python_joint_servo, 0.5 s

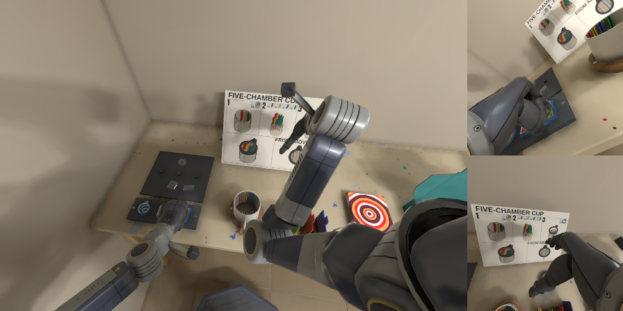R joints -25 36 41 126 -27 -107 20, 456 -281 1096, 27 25 -93, 64 -77 -2, 96, tips 15 -12 123, 21 106 124, 4 106 125, -13 107 122, -28 104 102. L joints 79 37 -135 101 -31 -34 68, 429 69 838, 36 -13 -92, -84 38 -38, 0, tips 21 -44 81, 17 -47 124, 6 -43 74, -10 -40 66, -22 -39 60. Torso joints 661. Base. Camera 107 -19 1516, 61 -16 -78, -25 -97 0
right.servo_j([-0.433, 0.625, 0.717, 2.192, -0.464, -1.873, 0.352])
right.gripper.move(0.096)
right.move_thumb(0.015, -0.012, 0.123)
right.move_index(0.021, 0.106, 0.124)
right.move_middle(0.004, 0.106, 0.125)
right.move_ring(-0.013, 0.107, 0.122)
right.move_little(-0.028, 0.104, 0.102)
left.servo_j([1.373, 0.638, -2.357, 1.761, -0.549, -0.585, 1.192])
left.gripper.move(0.000)
left.move_thumb(0.021, -0.044, 0.081)
left.move_index(0.017, -0.047, 0.124)
left.move_middle(0.006, -0.043, 0.074)
left.move_ring(-0.010, -0.040, 0.066)
left.move_little(-0.022, -0.039, 0.060)
torso.move(0.661)
base.move(0.000, 0.000, 0.000)

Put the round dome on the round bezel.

right.servo_j([-0.433, 0.626, 0.717, 2.191, -0.464, -1.872, 0.352])
left.servo_j([1.214, 0.766, -2.170, 1.872, -0.271, -0.683, 1.066])
left.move_index(0.017, -0.047, 0.125)
left.move_ring(-0.010, -0.040, 0.067)
left.move_little(-0.023, -0.039, 0.061)
